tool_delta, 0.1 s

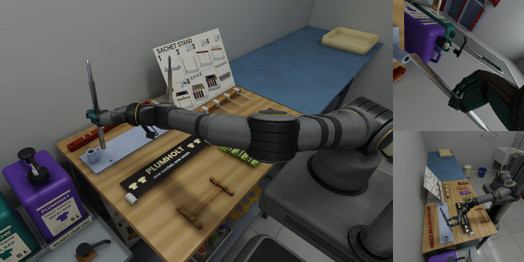R -274 425 593, -71 21 67, -70 -15 -70, 11, tips 12 26 105, 17 50 105, 3 51 105. Base. Camera 628, 3 63 78, 100 -4 0

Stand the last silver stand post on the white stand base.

R500527516483486487489t500511497i500493498m500497499 B500500500
